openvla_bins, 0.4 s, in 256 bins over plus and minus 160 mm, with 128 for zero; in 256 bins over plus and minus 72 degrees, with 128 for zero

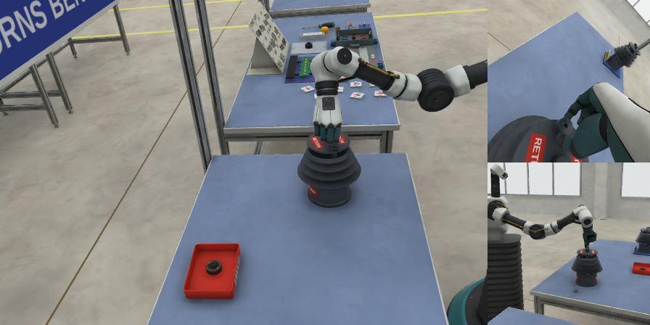R 260 -56 1279, 12 82 56, -11 57 -81, 11, tips 15 28 124, 16 64 125, 7 44 72, -10 40 64, -21 39 57. Base. Camera 923, -12 -82 -56

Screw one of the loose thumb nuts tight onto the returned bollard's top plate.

128 128 128 134 167 154 0 128 128 127 128 127 128 128 128 125 128 128 125 129 129 126 128 128 128
